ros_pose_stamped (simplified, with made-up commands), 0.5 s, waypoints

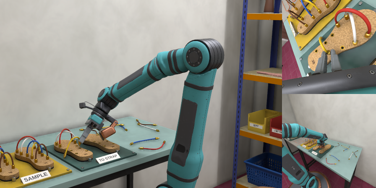R 443 212 71, -1 66 -75, 89 -34 -30, 11. Camera -980 1003 627, 77 -61 -21, -62 -79 1
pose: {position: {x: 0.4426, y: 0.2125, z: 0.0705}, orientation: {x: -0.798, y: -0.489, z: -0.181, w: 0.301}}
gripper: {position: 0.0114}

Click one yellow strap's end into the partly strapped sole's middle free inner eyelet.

pose: {position: {x: 0.4391, y: 0.2147, z: 0.0699}, orientation: {x: -0.864, y: -0.358, z: -0.230, w: 0.268}}
gripper: {position: 0.0003}
